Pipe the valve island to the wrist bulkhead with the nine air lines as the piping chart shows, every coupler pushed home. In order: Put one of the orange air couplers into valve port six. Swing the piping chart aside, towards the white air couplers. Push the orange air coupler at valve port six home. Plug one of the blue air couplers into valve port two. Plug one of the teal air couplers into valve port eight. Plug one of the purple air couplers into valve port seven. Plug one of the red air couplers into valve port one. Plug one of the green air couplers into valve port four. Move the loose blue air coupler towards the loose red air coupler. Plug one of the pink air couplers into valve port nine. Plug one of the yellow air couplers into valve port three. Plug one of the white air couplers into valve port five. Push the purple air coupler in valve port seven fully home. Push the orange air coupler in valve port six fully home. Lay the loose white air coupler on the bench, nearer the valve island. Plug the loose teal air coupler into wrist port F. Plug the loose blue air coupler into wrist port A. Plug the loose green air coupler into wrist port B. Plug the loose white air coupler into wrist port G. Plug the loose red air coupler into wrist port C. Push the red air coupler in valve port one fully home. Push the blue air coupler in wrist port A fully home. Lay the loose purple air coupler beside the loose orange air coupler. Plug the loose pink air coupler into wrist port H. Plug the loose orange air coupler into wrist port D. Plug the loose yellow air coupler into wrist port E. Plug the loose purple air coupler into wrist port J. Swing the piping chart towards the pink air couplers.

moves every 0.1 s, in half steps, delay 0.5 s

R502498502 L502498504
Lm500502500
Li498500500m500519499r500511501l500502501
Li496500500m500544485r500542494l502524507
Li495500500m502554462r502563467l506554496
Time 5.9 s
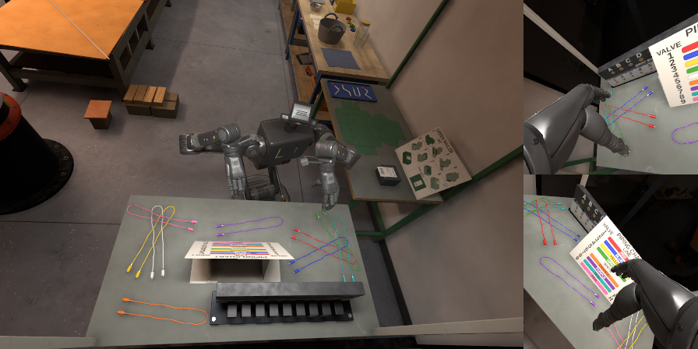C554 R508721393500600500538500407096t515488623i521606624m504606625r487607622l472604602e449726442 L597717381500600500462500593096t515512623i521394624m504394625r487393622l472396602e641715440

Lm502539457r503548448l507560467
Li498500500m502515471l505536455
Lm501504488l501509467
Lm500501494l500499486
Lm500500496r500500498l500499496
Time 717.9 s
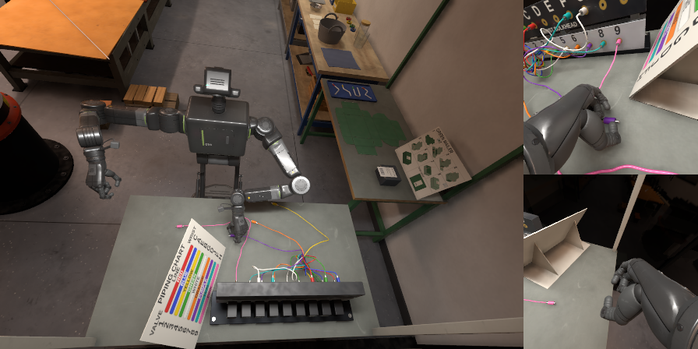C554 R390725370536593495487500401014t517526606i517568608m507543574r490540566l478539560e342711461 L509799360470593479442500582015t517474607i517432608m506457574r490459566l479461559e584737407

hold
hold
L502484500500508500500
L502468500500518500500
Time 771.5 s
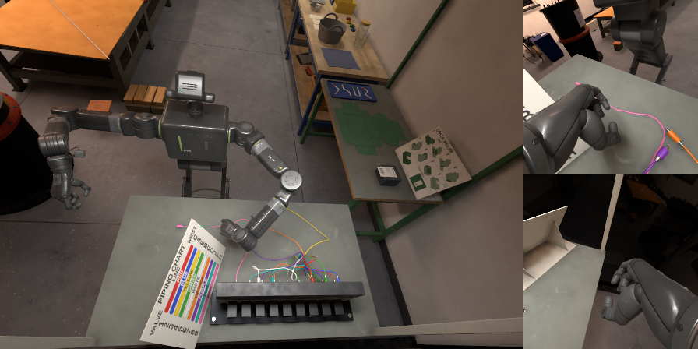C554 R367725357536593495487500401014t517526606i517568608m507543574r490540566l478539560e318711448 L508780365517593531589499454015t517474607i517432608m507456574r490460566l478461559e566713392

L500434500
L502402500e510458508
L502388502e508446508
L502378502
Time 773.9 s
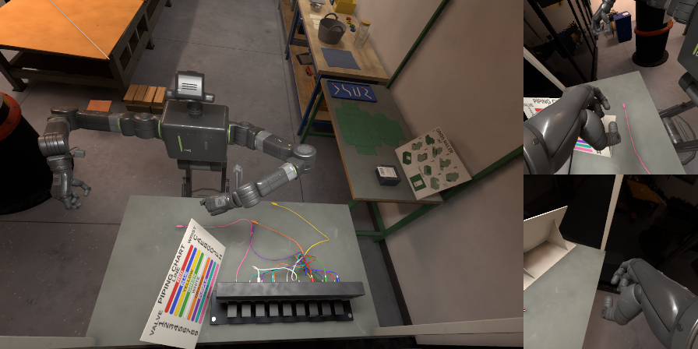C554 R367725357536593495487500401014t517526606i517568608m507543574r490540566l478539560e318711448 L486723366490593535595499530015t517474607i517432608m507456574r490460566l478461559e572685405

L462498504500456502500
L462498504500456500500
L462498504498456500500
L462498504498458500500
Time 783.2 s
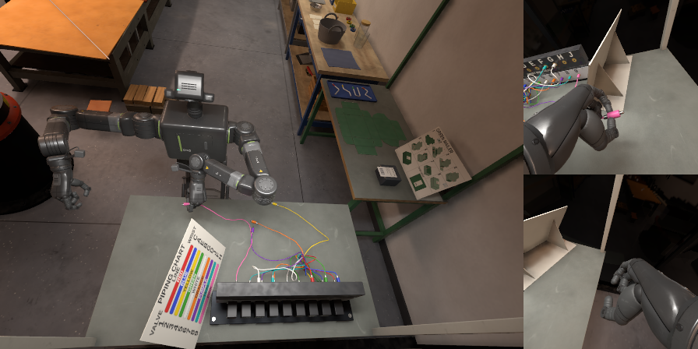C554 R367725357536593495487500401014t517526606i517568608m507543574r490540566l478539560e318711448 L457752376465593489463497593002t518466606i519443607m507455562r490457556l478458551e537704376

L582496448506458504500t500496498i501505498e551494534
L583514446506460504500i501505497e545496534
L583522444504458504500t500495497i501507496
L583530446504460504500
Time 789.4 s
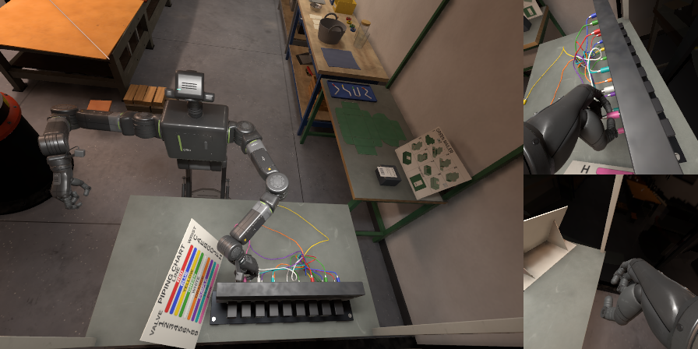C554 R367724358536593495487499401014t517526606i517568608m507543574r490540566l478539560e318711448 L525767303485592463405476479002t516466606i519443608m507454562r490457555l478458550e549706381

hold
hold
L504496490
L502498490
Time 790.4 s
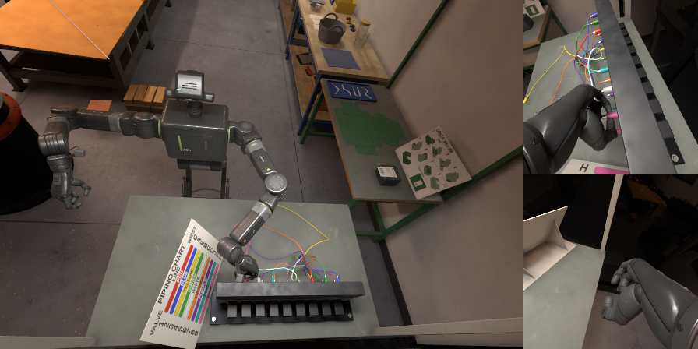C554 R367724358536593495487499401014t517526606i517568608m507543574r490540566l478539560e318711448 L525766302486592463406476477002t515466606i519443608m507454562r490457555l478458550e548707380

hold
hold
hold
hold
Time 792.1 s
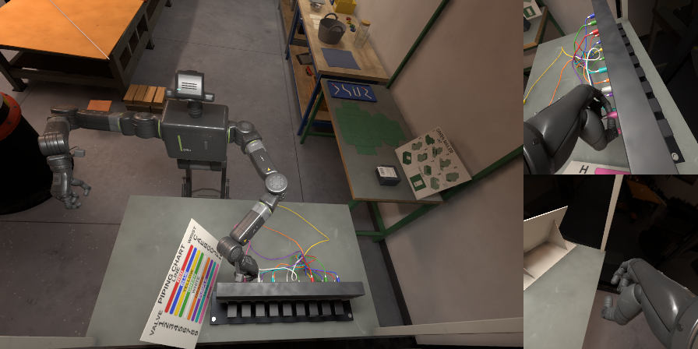C554 R367724357536593495487499401014t517526606i517568608m507543574r490540566l478539560e318711448 L525767302484592463405476481002t517466606i519443608m507454562r490457555l478458550e549707381

L502496504e502494502
L504498506e504490504
Le504492504
L504496506
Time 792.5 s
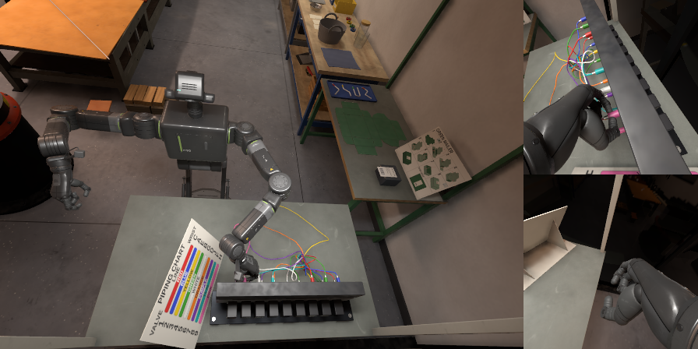C554 R367725357536593495487500401014t517526606i517568608m507543574r490540566l478539560e318711448 L525767303481592465403476489002t520466606i519444608m507454562r490457555l478458550e552706382

hold
hold
hold
L504498504t502492496i501508496
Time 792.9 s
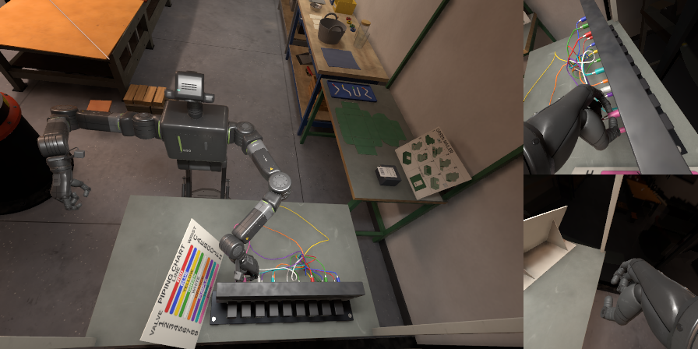C554 R367725357536593495487500401014t517526606i517568608m507543574r490540566l478539560e318711448 L525767303481592464403476490002t520466606i519444608m507454562r490457555l478458550e552706382

Lt499500500i500501500
L504498502t500501500i500499500
Lt500502500i500498500
L502498500t501502500i500498499
L502496502t501503500i500498499
L504490504t499508500i499491499m500501504r500502504l501501503
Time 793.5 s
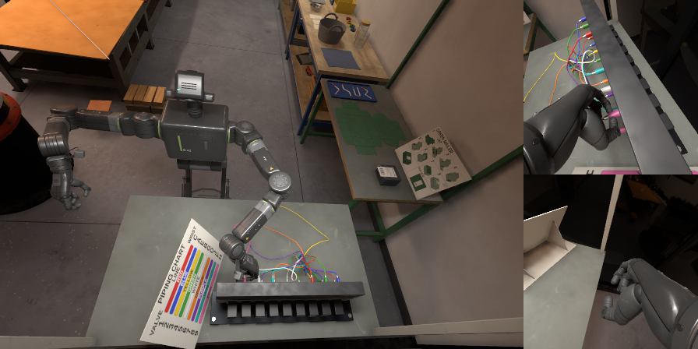C554 R367725357536593495487500401014t517526606i517568608m507543574r490540566l478539560e318710448 L525767303481592465403476490003t521466607i520444608m507454562r490457555l478458550e552705383

L506484508t497506500i498492500m500501506r500501503l500501503
L507470518500502500500t497502499m500500506r500502506l501502506
L507460530500506498500m500500506l500501503
L504454548500516494500m500501505
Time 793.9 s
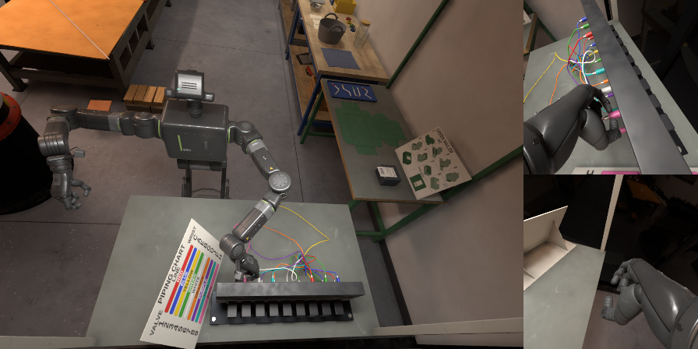C554 R367725357536593495487500401014t517526606i517568608m507543574r490540566l478539560e318710448 L525767303481592465403476489007t521469607i519441608m507454562r490457555l478458550e551705383

L499456564500526492500m500501504r500500502l500500502
L497460574501532488500r500500502
L495466572499534488500r500500502e544474540
L495474560498528490500r500500502l500500502
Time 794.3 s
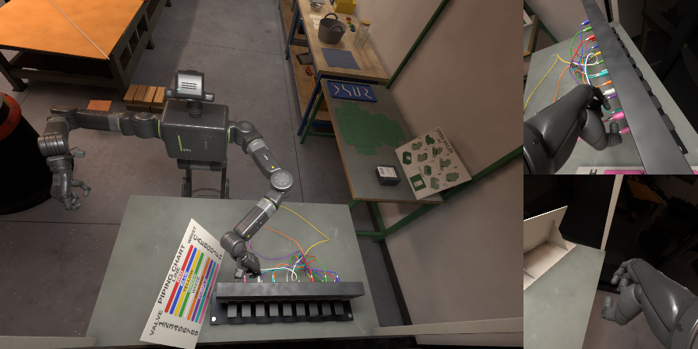C554 R367725357536593495487500401014t517526606i517568608m507543574r490540566l478539560e318710448 L525763305481592465403476490016t518475607i518433608m507455569r490459561l478460555e553704384

L496480544500522492500r500500502
L499488524l501500501
Ll501501501
hold
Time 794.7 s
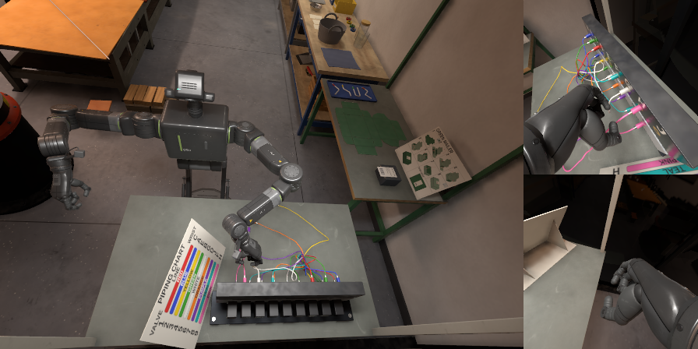C554 R367725357536593495487500401014t517526606i517568608m507543574r490540566l478539560e318710448 L525755317482593468402483507015t518474606i518433608m507456574r490459564l478460558e562699390

L500500500500500500500
hold
hold
hold
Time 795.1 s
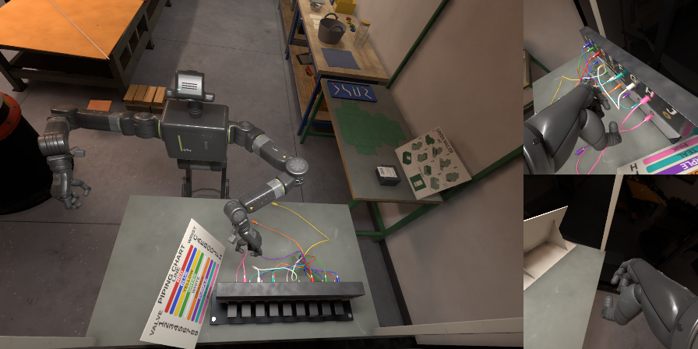C554 R367724357536593495487500401014t517526606i517568608m507543574r490540566l478539560e318710448 L524751325482593469403488519015t518474606i518433608m507456574r490459566l479460559e567696395

L507506512500510500500
L515512527500520500500
L522520541498530498500
L524522547498536498500
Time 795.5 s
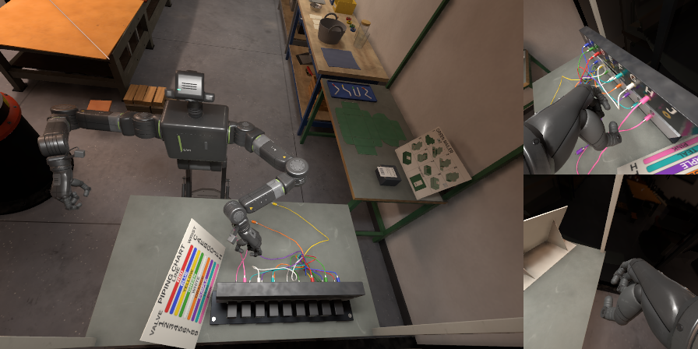C554 R367725357536593495487500401014t517526606i517568608m507543574r490540566l478539560e318710448 L524751325482594469403488519015t518474606i518433608m507456574r490459566l479461560e567696395

L526526551498540498500
L524526551498540498500
L524526553498540498500
L522526551498540498500
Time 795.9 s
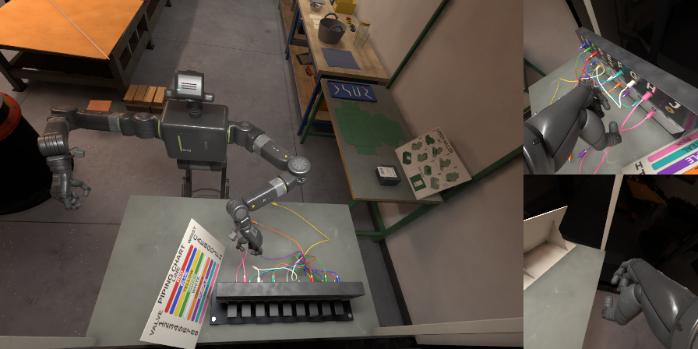C554 R367725357536593495487500401014t517526606i517568608m507543574r490540566l478539560e318710448 L525753328480594471405488528015t518474606i518433608m507456574r490459566l479461560e570697398

L524526551498540498500
L524526551498540498500
L522524551498540500500
L522526551498540500500
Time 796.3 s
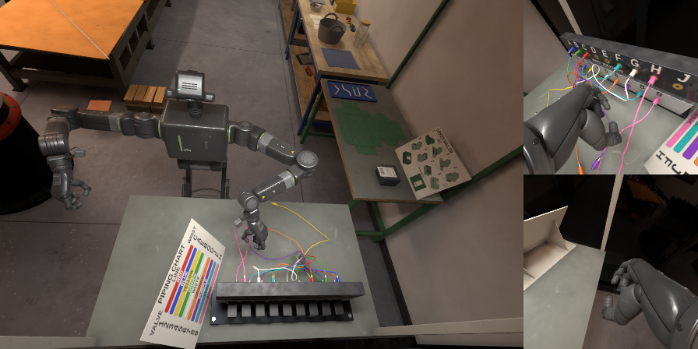C554 R367724357536593495487500401014t517526606i517568608m507543574r490540566l478539560e318710448 L529758338475594476415490552015t518474606i517433608m507456574r490459566l479461560e580701410

L522526551498540500500
L522526549498538500500
L522526549498540500500
L522528549498540500500
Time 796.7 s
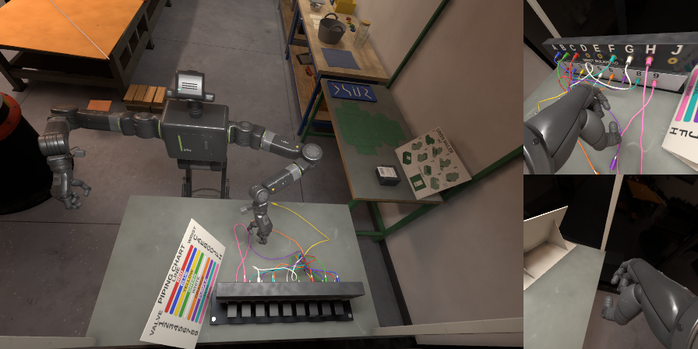C554 R367724357536593495487500401014t517526606i517568608m507543574r490540566l478539560e318710448 L534763348470594482432493573015t518474606i517433608m507456574r490459566l479461560e588705426

L522526549496540500500
L522526547496540500500
L522528547498540500500e493512568
L520530545498540500500e493510556
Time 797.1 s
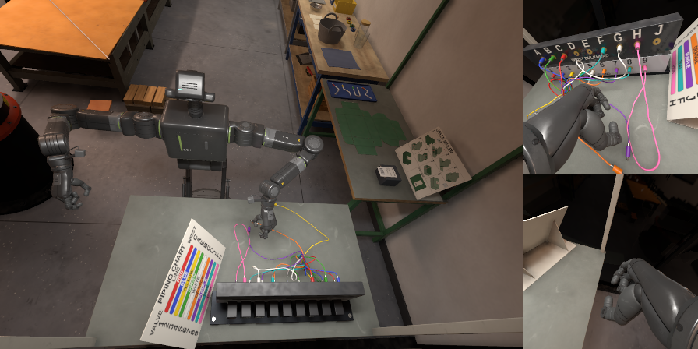C554 R367724357536593495487499401014t517526606i517568608m507543574r490540566l478539560e318710448 L537769359467594489454494589015t518474606i517433608m507456574r490459566l479461560e593710444

L516534541498540500500e494508544
L516538537496540500500
L513550529496540502500
L511558519496540502500
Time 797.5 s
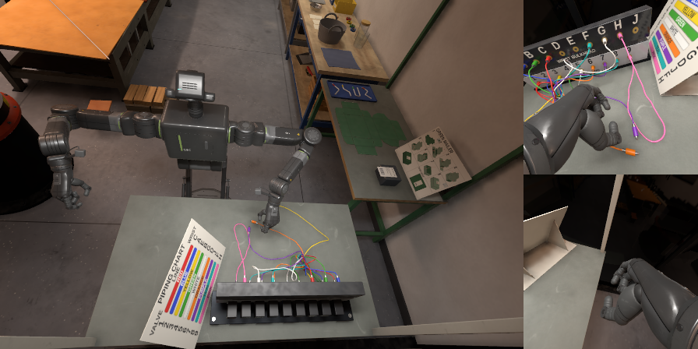C554 R367724358536593495487499401014t517526606i517568608m507543574r490540566l478539560e318710448 L542774369465594496480496598015t518474606i517433608m507456574r490459566l479461560e593712460

L506556508498532500500
L502546502498524500500
L500528500500514500500
hold
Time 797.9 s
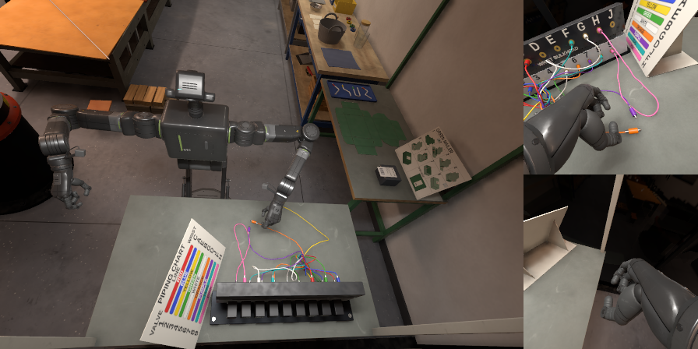C554 R367724358536593495487499401014t517526606i517568608m507543574r490540566l478539560e318711448 L545781377465593504506498600015t518474606i517433608m507456574r490459566l479461560e592713469

hold
hold
hold
hold
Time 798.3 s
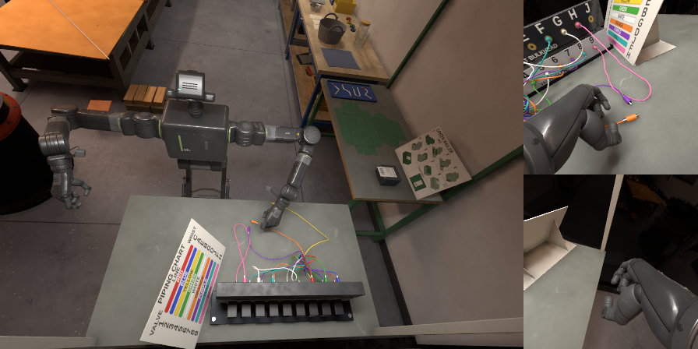C554 R367724357536593495487499401014t517526606i517568608m507543574r490540566l478539560e318711448 L546791380465593509526500597015t518474606i517433608m507456574r490459566l479461560e593713465

L500500496
L498500496
hold
L498500498
hold
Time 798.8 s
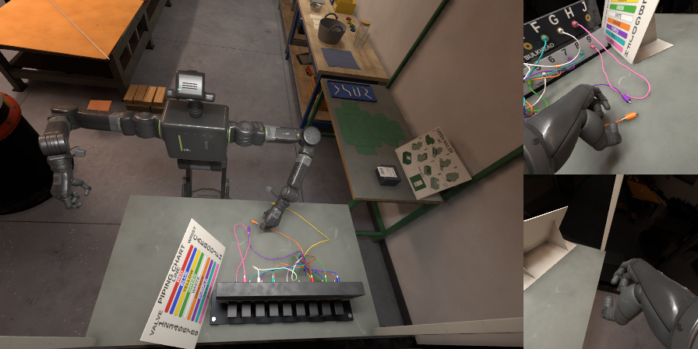C554 R367724358536593495487499401014t517526606i517568608m507543574r490540566l478539560e318711448 L546792380465593510527500596015t518474606i517433608m507456574r490459566l479461560e593713463

hold
L486510501
L474522505
L462534508
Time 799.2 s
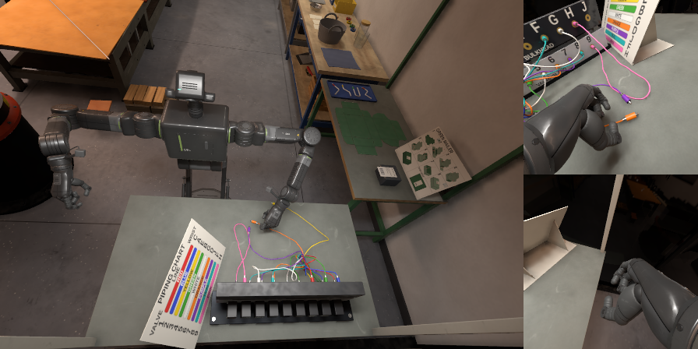C554 R367724358536593495487499401014t517526606i517568608m507543574r490540566l478539560e318711448 L546792379465593510527500596015t518474606i517433608m507456574r490459566l479461560e593713463

L462538508
L472538507
L484532503
L496524500
L500518498
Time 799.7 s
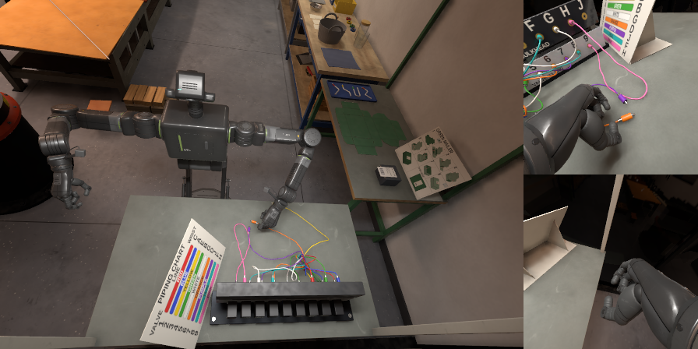C554 R367724358536593495487499401014t517526606i517568608m507543574r490540566l478539560e318711448 L542795380465593510527500596015t518474606i517433608m507456574r490459566l479461560e593713461

hold
hold
hold
hold
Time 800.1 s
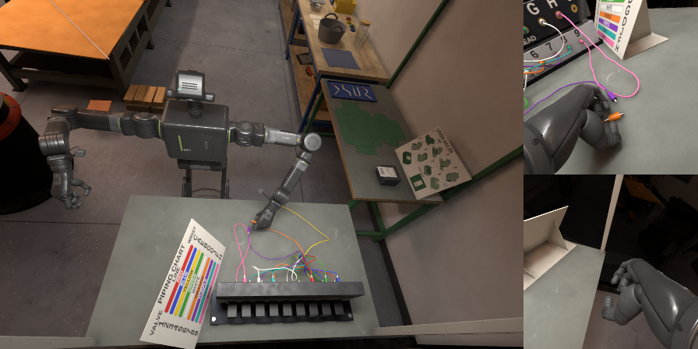C554 R367724358536593495487499401014t517526606i517568608m507543574r490540566l478539560e318711448 L537802382465593510527500596015t518474606i517433608m507456574r490459566l479461560e593713456

L500500498
L500502498
L500504498
L500504500
L500504500t499499500
L500500498
hold
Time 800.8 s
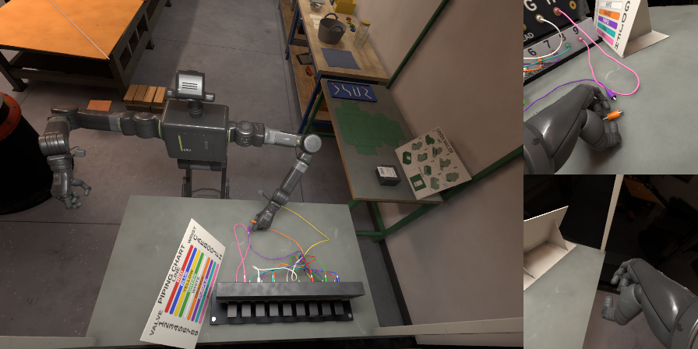C554 R367724358536593495487499401014t517526606i517568608m507543574r490540566l478539560e318711448 L537803381465593510527500596015t518474606i517433608m507456574r490459566l479461560e593713454

Lt499500501
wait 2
L500500500
Lt500495500i500505500
hold
Li500505500
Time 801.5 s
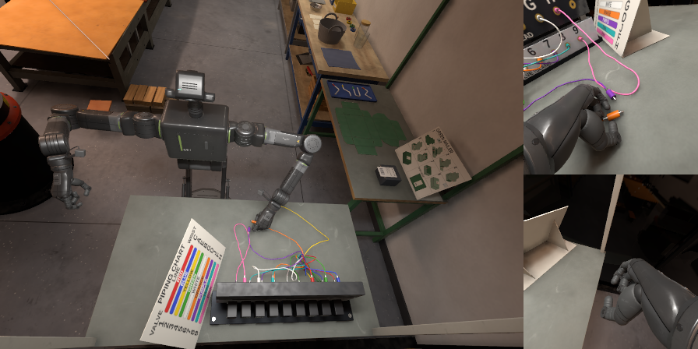C554 R367724358536593495487499401014t517526606i517568608m507543574r490540566l478539560e318711448 L537804381465593510527500596014t517474606i517433608m507456574r490459566l479461560e593713453

Lt500498500i501505500
Li501505500
Lt500498500i501505500
Lt500497500i500505500
Lt500498498i500503498l500500499
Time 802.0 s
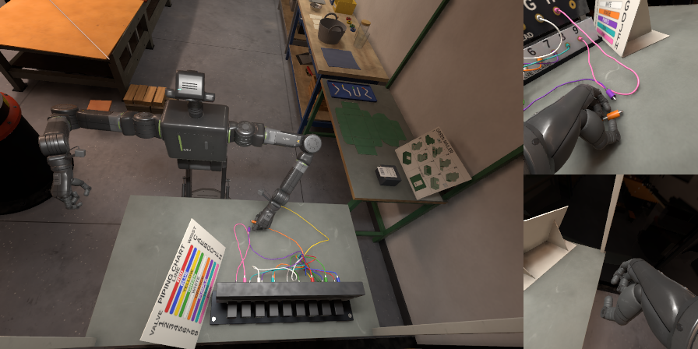C554 R367724358536593495487499401014t517526606i517568608m507543574r490540566l478539560e318711448 L537804382465593510527500596008t517470606i518437608m507456574r490459566l479461560e593713454

Lt501492496i502508495m500500498r500500498l500500498
Lt502486492i503513491m500500497r500500497l501500497
L500498498t501487494i502512493m500500497r500500497
L500492498t501493497i501507496m500500497r500500497l501499497
